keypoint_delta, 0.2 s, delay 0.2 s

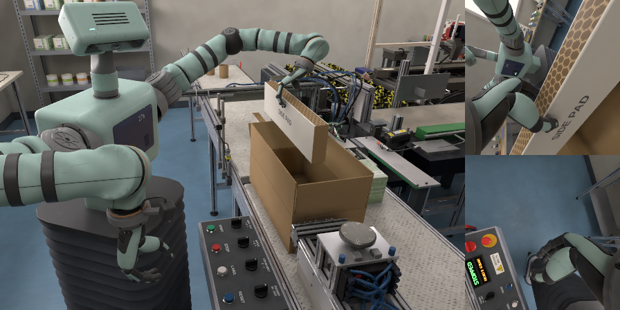R -124 444 445, 51 76 39, -60 65 -47, 24, tips 12 21 104, 18 58 105, 3 58 105. L 194 372 1104, 10 94 -33, 98 -2 22, 38, tips 13 -12 104, 17 -63 105, 3 -63 105. Base. Camera 780, 0 46 89, 100 0 0

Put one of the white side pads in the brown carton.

R500501498498503498503497502t500500500m501500500 L506590490480501495509498501t502480496i500512497m500508498 B500500500
